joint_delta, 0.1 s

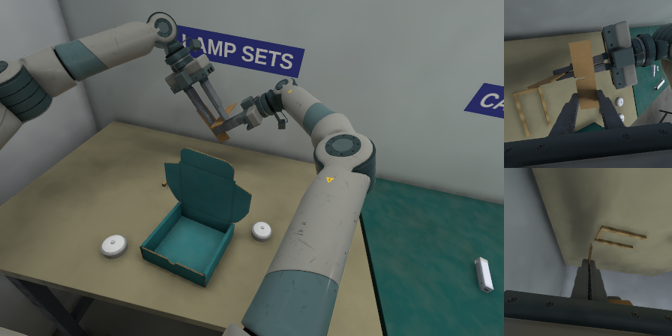R joints 108 22 -116 53 -16 67 -76, 784 -50 144, 0 77 -64, -100 0 0, 2. L joints 105 13 -81 57 121 -81 41, 726 -61 219, -1 -60 -80, -13 -80 59, 39. Torso joints 495. Camera 85 -230 585, 77 5 -63, 17 -98 13

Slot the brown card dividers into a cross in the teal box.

R501501500501500500500498 L481505488495516541544496
